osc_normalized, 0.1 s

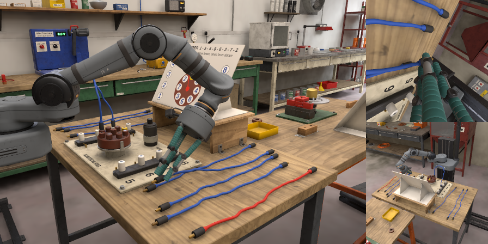R 368 -334 72, -69 1 -72, -31 -91 29, 20. Base. Camera -46 -970 446, 58 76 -29, 79 -61 -1

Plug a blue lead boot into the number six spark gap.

[0.011, 0.045, 0.025, 0.161, -0.069, 0.084, 1.00, 0.000, 0.000, 0.000]
